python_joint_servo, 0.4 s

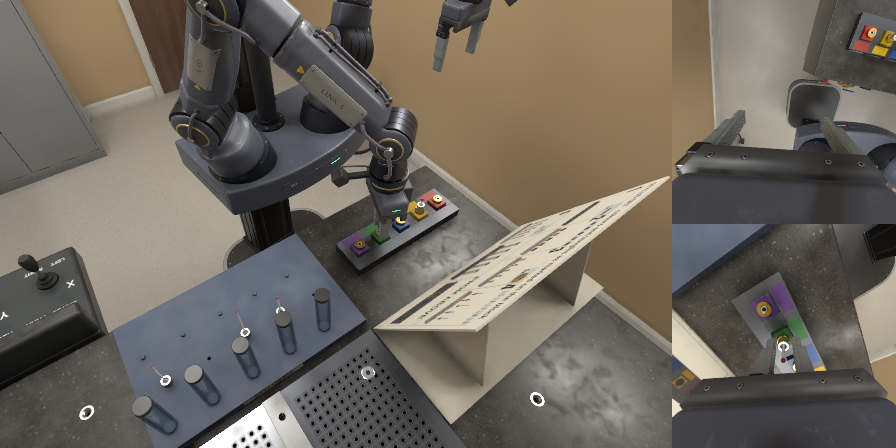R joints -30 39 -10 99 -16 51 153, 450 -60 61, 0 0 -100, -86 50 0, 23. L joints -13 -10 -11 109 -22 82 5, 311 301 239, 0 0 -100, 0 -100 0, 110. Torso joints 495. Base. Camera 762 -464 664, -48 43 -77, 67 74 0
right.servo_j([-0.519, 0.677, -0.170, 1.729, -0.279, 0.895, 2.669])
right.gripper.move(0.023)
left.servo_j([-0.227, -0.179, -0.198, 1.902, -0.389, 1.438, 0.090])
left.gripper.move(0.110)
torso.move(0.495)
base.move(0.000, 0.000, 0.000)

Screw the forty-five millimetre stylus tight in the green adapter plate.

right.servo_j([-0.448, 0.675, -0.074, 1.725, -0.353, 0.912, 2.425])
